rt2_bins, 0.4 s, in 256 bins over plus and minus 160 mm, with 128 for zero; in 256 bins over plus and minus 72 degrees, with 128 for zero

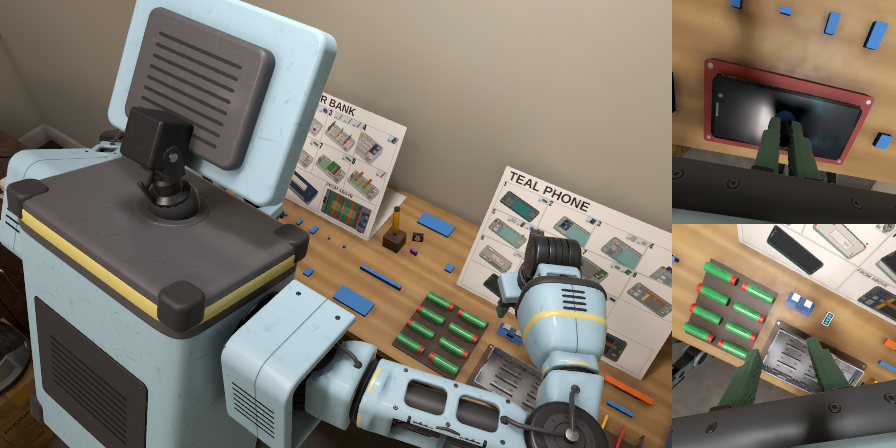R 453 -433 175, 15 11 -98, 64 -76 2, 50. L 396 170 46, 0 0 -100, 0 -100 0, 10. Base. Camera -215 -507 1075, 53 40 -75, 59 -81 -1

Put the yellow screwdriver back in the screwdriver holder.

0 128 128 128 128 128 128 139 128 128 125 128 128 128 253 128 128 128
